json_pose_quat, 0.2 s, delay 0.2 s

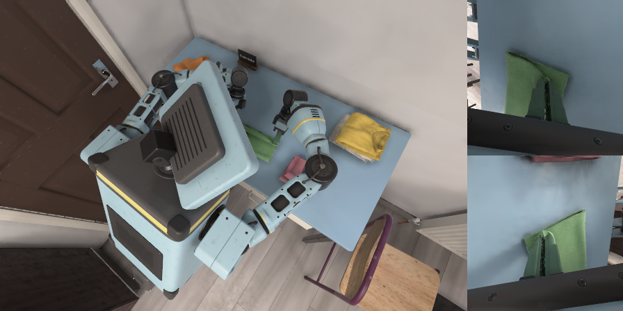R 512 -149 848, -53 1 -85, -85 -8 52, 3. L 496 81 850, -52 -8 -85, 85 3 -52, 4. Base. Camera 99 -324 1746, 26 30 -92, 58 -81 -10
{"right": {"position": [0.512, -0.149, 0.848], "rotation": [0.182, 0.704, -0.655, -0.204], "gripper": 0.003}, "left": {"position": [0.496, 0.081, 0.850], "rotation": [0.165, -0.662, -0.698, 0.216], "gripper": 0.004}, "base": [0.000, 0.000, 0.000]}

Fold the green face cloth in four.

{"right": {"position": [0.503, -0.148, 0.849], "rotation": [0.183, 0.709, -0.650, -0.203], "gripper": 0.004}, "left": {"position": [0.484, 0.081, 0.851], "rotation": [0.164, -0.658, -0.702, 0.217], "gripper": 0.005}}
